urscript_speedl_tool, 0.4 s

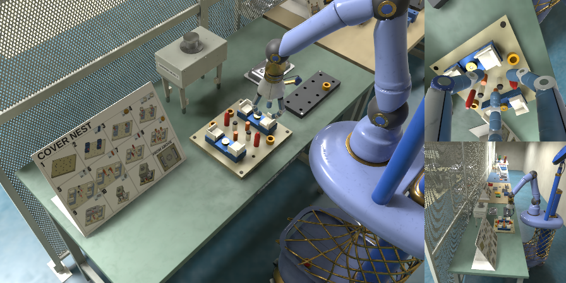R 191 1013 996, -1 100 1, -25 1 -97, 39, tips 0 -28 146, 24 14 146, -24 14 146. Base. Camera 1146, 0 76 65, 100 0 0

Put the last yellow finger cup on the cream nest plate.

speedl(in_tool([0.158, -0.204, -0.002, -0.02, 0.00, 0.58]), a=5)
rq_move(184)
set_thumb([0.000, 0.000, 0.000])
set_index([0.000, 0.000, 0.000])
set_middle([0.000, 0.000, 0.000])
set_base([0.000, 0.000, 0.000])
